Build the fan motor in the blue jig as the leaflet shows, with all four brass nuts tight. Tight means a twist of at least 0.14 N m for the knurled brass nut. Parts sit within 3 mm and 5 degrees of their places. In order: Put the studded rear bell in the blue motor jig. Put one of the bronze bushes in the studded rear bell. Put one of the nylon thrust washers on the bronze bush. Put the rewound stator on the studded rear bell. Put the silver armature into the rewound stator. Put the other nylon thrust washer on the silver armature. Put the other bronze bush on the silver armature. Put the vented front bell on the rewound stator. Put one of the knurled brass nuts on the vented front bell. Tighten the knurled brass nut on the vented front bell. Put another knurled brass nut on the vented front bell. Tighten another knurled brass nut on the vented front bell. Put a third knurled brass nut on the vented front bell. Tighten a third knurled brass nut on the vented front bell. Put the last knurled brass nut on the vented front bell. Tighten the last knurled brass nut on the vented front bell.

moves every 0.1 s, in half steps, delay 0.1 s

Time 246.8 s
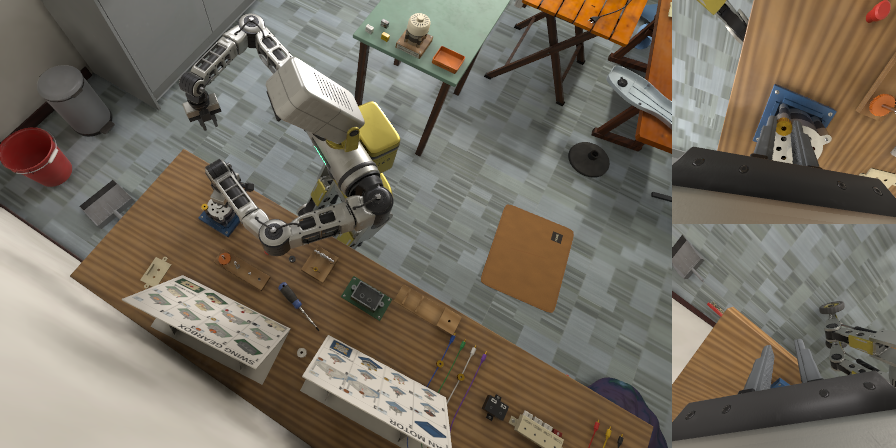C568 R399810467500600500591500542030e440758527 L423826400500600500444500417021e470766346

L500500500500622500500
L501500502500622500500
L501500502500622500500
L501500502500622500500
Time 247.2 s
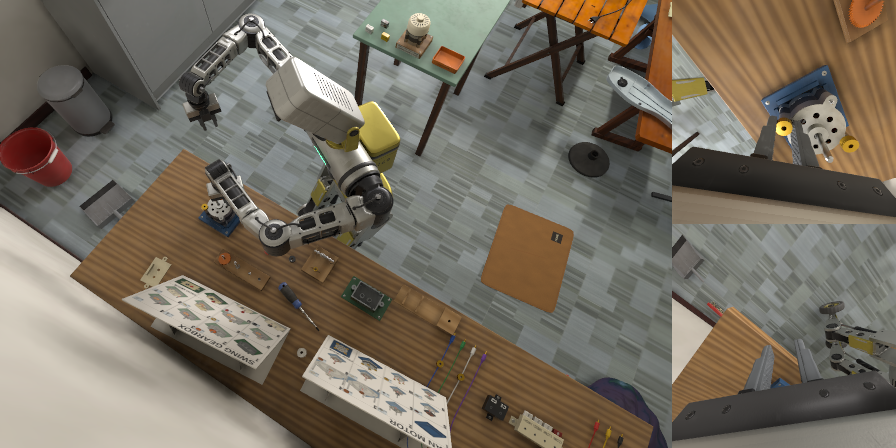C568 R399810467500600500591500542030e440758527 L423826400500600500400500492021e470766346

L500500500500622500500
L500500500500622500500
L500500500500624500500
L500500500500624500500
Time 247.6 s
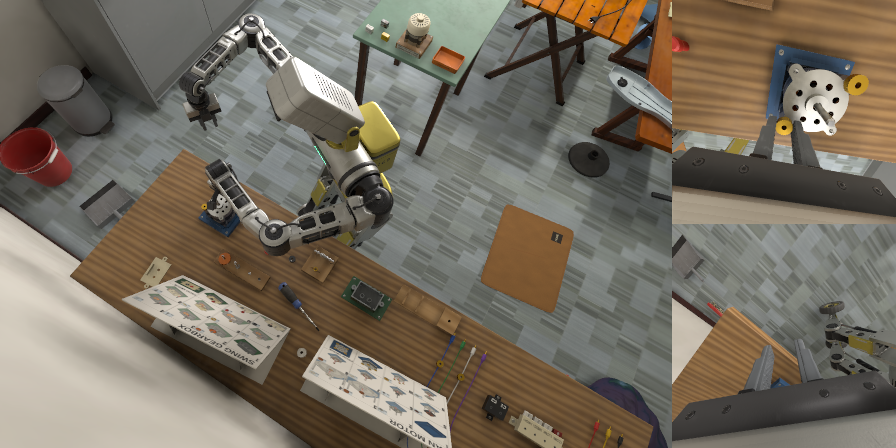C568 R399810467500600500591500542030e440758527 L423826400500600500423500564022e470766346

L498500501501622502500
L498500501500622500500
L498500501500622500500
L501500502500622500500
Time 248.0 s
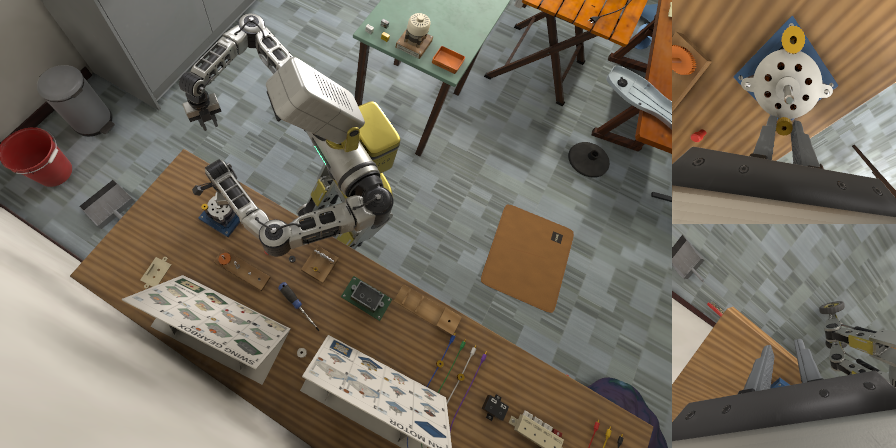C568 R399810467500600500591500542030e440758527 L423826400500600500513500599022e470766346

L501500502500596500500
L501500502500550500500
hold
hold
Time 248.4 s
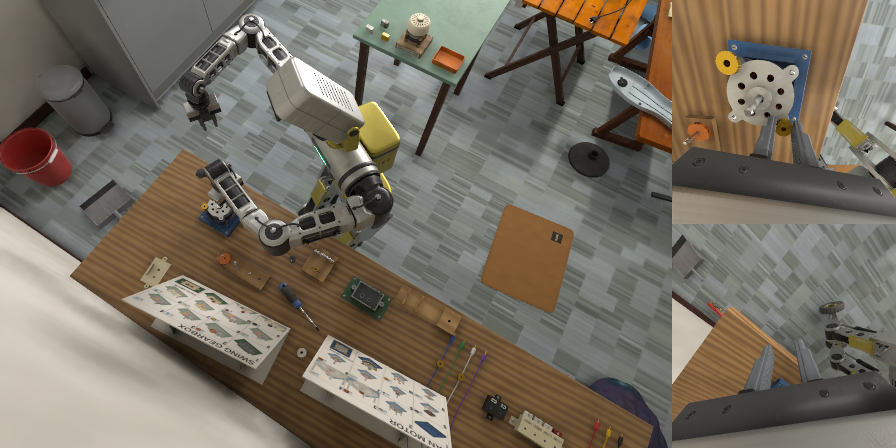C568 R399810467500600500591500542030e440758527 L423826400500600500562500578022e470766346

hold
L502500499500500500510
L502500499500500500509
L500500500
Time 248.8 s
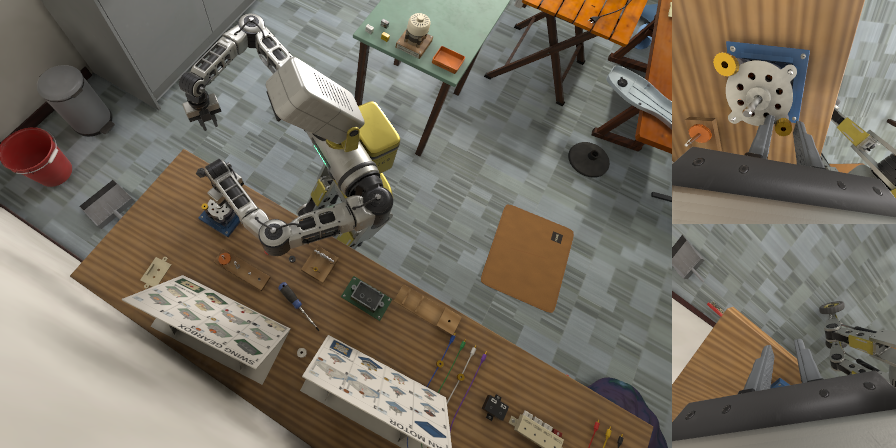C568 R399810467500600500591500542030e440758527 L423826400500600500563500578031e470766346

hold
L499488498
L503464497500498500500
L519454483500490500500
L546464457500474500500
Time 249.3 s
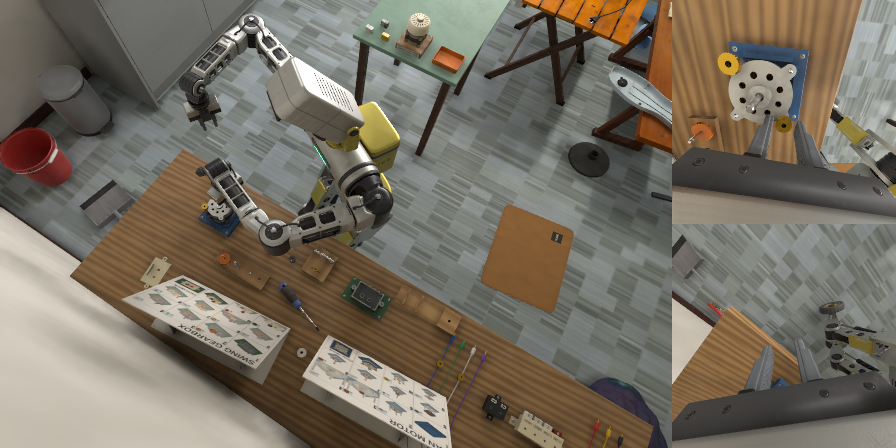C568 R399810467500600500591500542030e440758527 L423823400500600500563500578030e470764345

L568478434500462500500
L580494426502458499500
L582502425502456499500
L582506424499456498500
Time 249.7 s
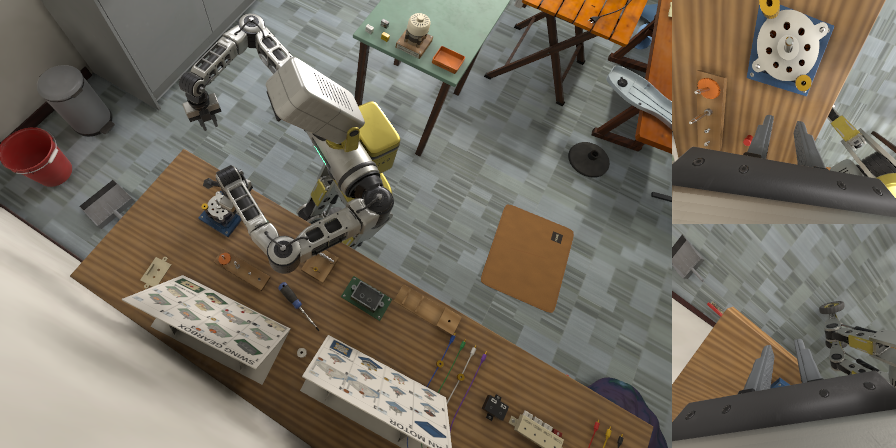C568 R399810467500600500591500542030e440758527 L436818388499600500543500590030e479761329

L584506423499454498500
L584506423499454498500
L584504423499456498500
L584504423499456498500
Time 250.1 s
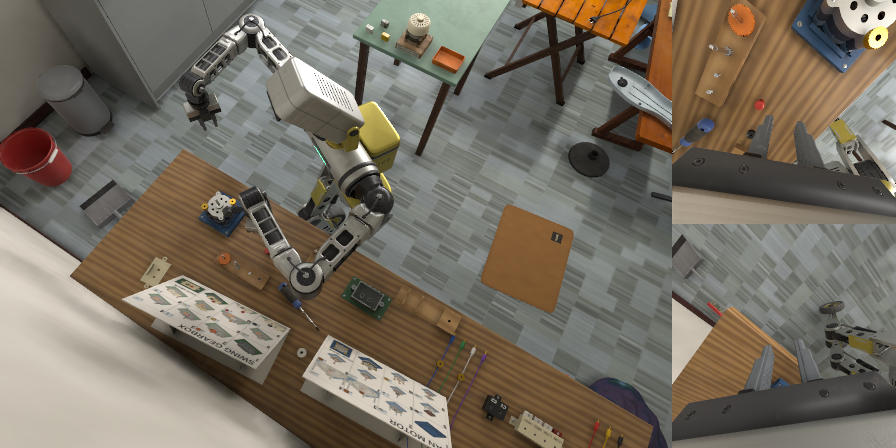C568 R399810467500600500591500542030e440758527 L453819372499600500511500599030e495762312

L584506423499454498500
L584506423501454497500e615502454
L584506423501456497500e623500464
L582504425499456498500
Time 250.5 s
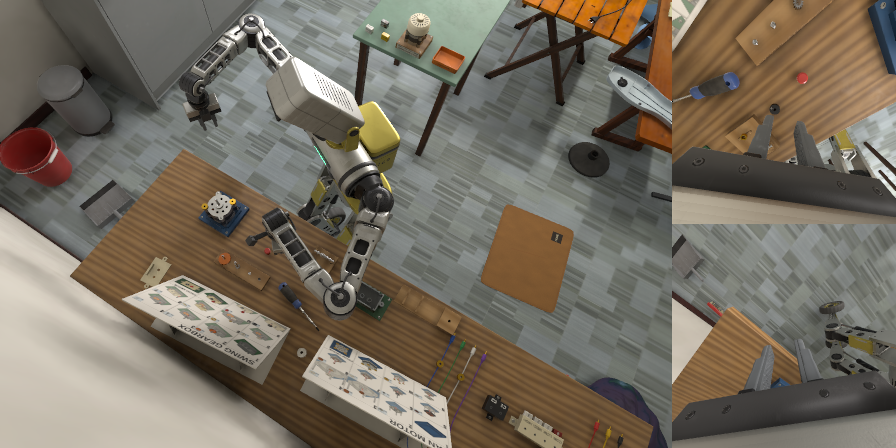C568 R399810467500600500591500542030e440758527 L471820356499600500478500598030e518762300

L582504425499456498500
L584506423499456498500
L584506423499456498503
L582504425500454500500
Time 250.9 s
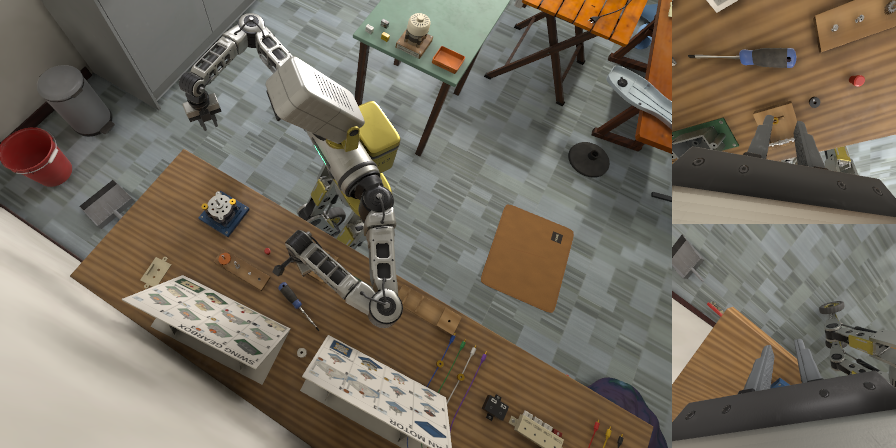C568 R399810467500600500591500542030e440758527 L489821339500600500448499585030e548764297

L582504425500454500500
L585504427499456498500
L586504430497456499500e614510569
L589504434497456499500e602514575
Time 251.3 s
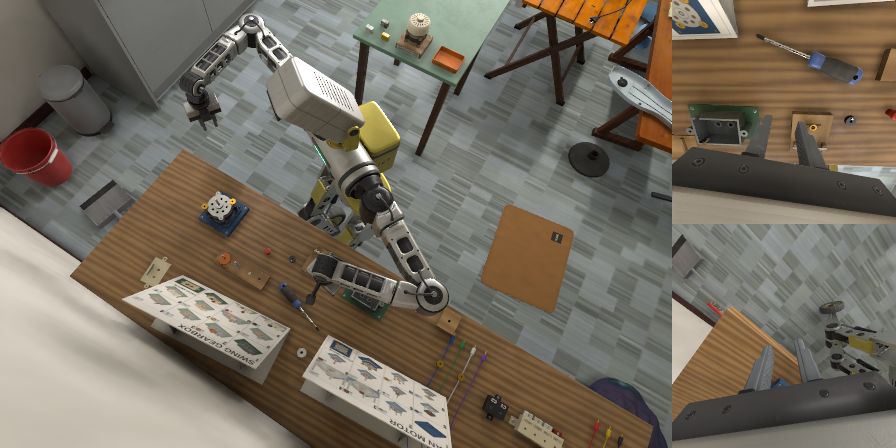C568 R399810467500600500591500542030e440758527 L507821323500600501423499563033e577765306

L593504437499456498500e592510578
L594504440500456500500e576510582
L594504442500456500500
L594504442499456498500
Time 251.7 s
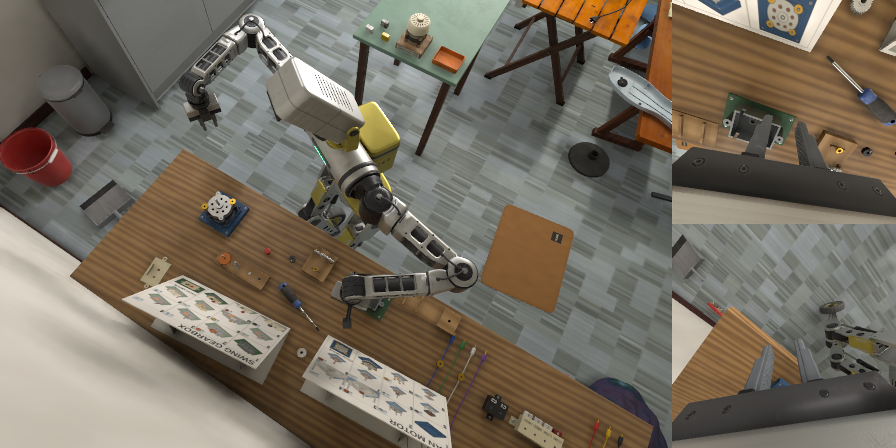C568 R399810467500600500591500542030e440758527 L526822310500600500406499535033e597768323

L597504444499456498500
L597504444499456498500e533506559
L596504442500456500500e522508545
L594504442500456500500e517502537
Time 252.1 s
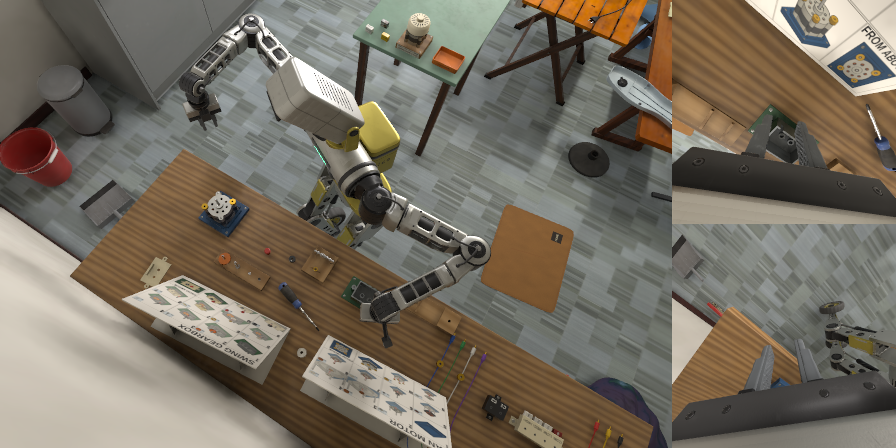C568 R399810467500600500591500542030e440758527 L547823298500600500400500503033e607768338

L594504442499456498500e511502526
L595504444499456498500e505502515
L595506444499456498500e503502508
L594504442497456499500
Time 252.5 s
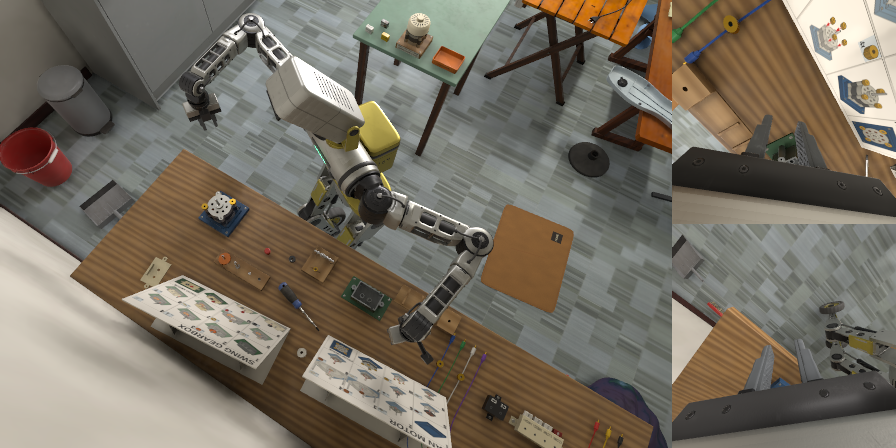C568 R399810467500600500591500542030e440758527 L568824286500600501405500470033e610769344

L594502440497456499500
L594502442499456498500e492502482
Re500504500 L594504442500456500500e489504474
L594506440500456500500e483504463
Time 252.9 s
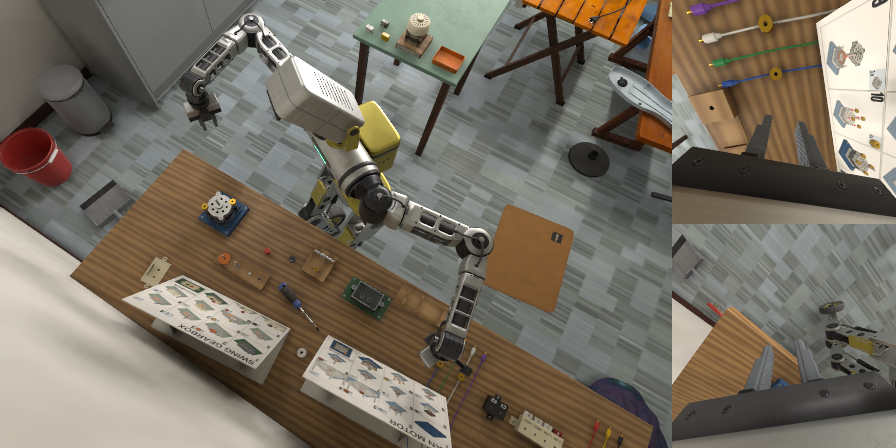C568 R399810467500600500591500542030e440757527 L588825274500600501419500441033e609769343

L590514442499458498500
L583530446497460499500
L569542455497468499500
L547538469499478498500
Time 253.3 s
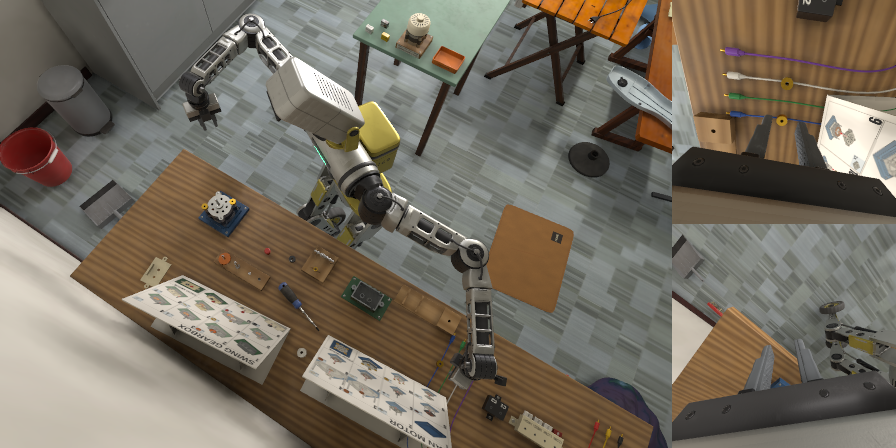C568 R399810467500600500591500542030e440758527 L608828262499600501442500419033e605770334

L523526481499488498500
L508512491
hold
hold
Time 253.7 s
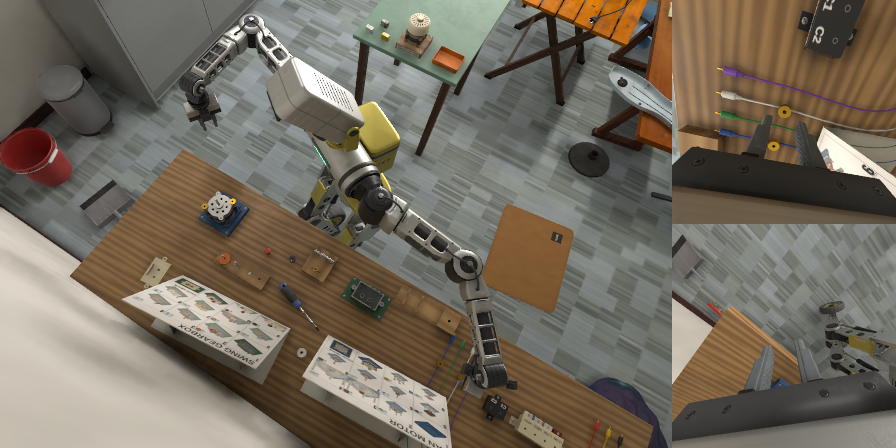C568 R399810467500600500591500542030e440758527 L615834258500600501451500413033e601771328

hold
hold
L502522499
L501542497
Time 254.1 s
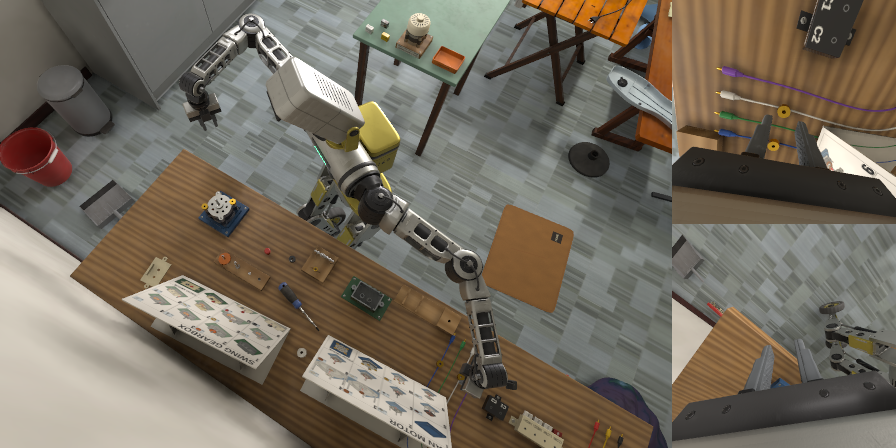C568 R399810467500600500591500542030e440758527 L615835258500600500451500413033e601771328

L499550498
L499544498
L500534500
L500524500e496518499
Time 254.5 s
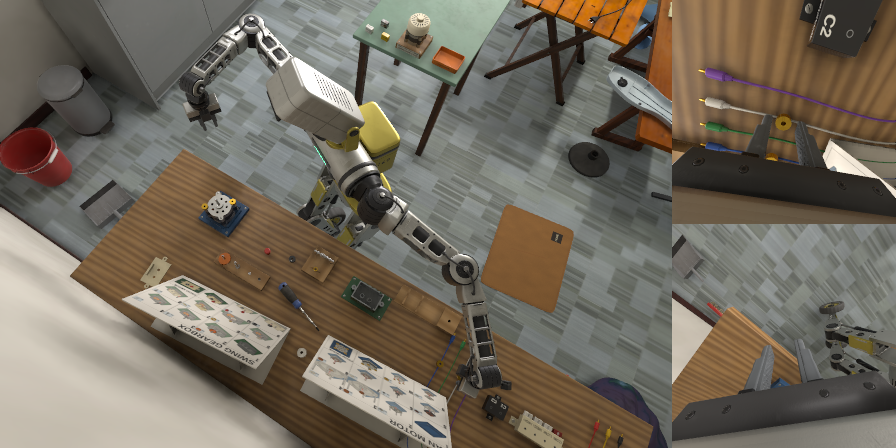C568 R399810467500600500591500542030e440758527 L615845258500600500451500413033e599775327

L500514500
hold
hold
L500500500500500500467
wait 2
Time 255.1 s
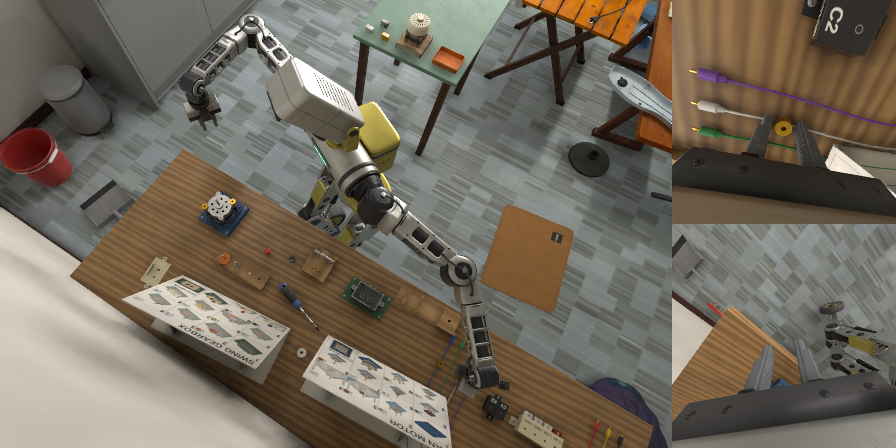C568 R399810467500600500591500542030e440758527 L615847258500600500451500413033e599777326

hold
hold
hold
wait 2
L498474501
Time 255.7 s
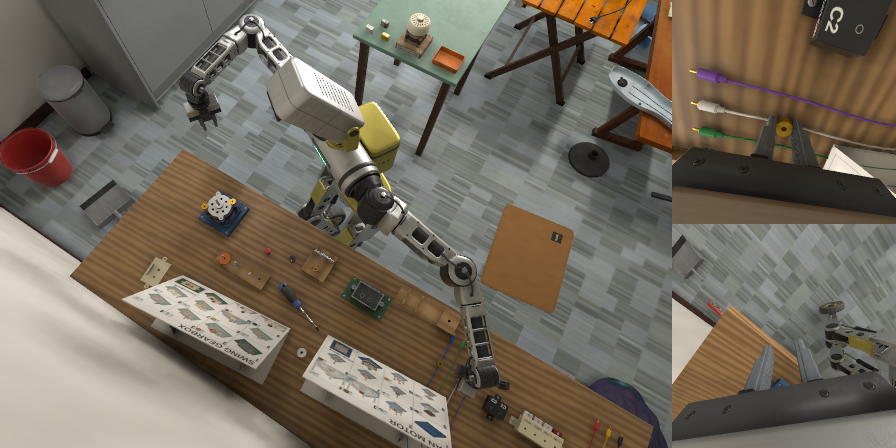C568 R399810467500600500591500542030e440758527 L615847258500600500451500413021e599777326

L496446501500498500500
L485422511500494500500
L467412522500488500500
L445422536500480500500e533476552
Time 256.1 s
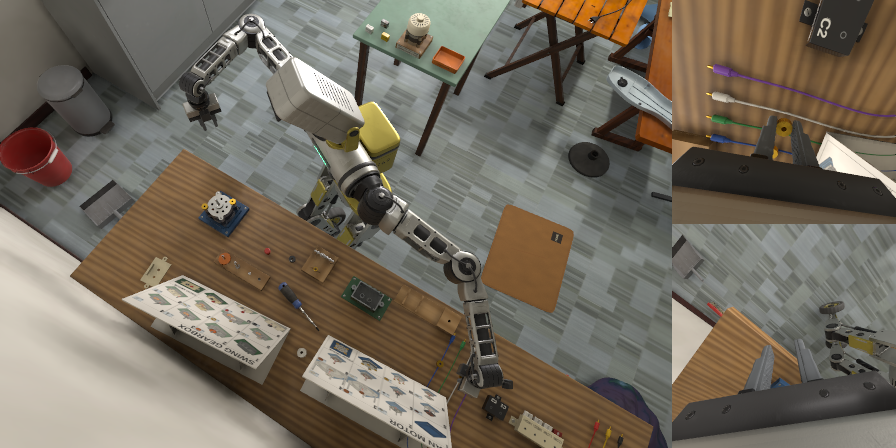C568 R399810467500600500591500542030e440758527 L613837259500600500453500412021e601772329

L424444549500474500500e531490553
L412470558501470502500e526498552
L405488562503468501500e520496540
Re500504500 L401498563503466501500e514502533
